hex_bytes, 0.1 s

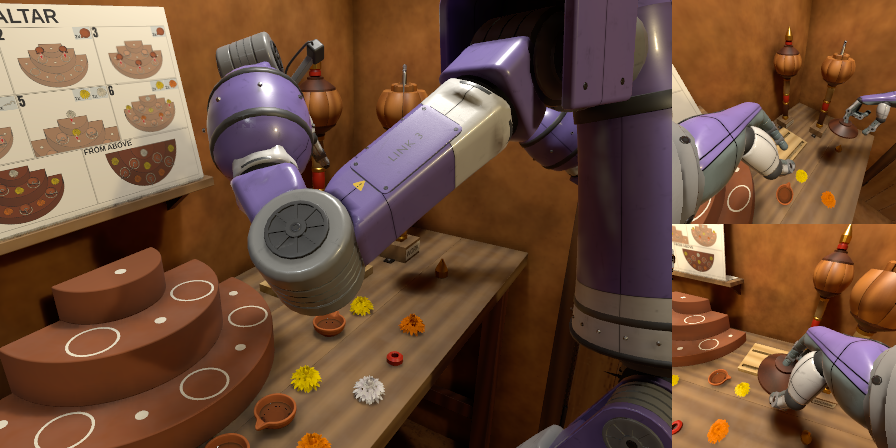R 190 295 971, -32 90 -30, -78 -7 62, 28, tips 15 17 124, 15 77 125, 6 43 75, -10 40 66. L -31 198 789, 53 83 19, 35 -1 -94, 8, tips 15 -30 124, 15 -64 126, 6 -43 74, -10 -40 66. Base. Camera 562, -1 37 93, 100 2 0

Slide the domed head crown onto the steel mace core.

800800800800800800B5E800800800800800800800800800800800800800800800800800800E9E8008008008008008008008008008008008007D97EF777
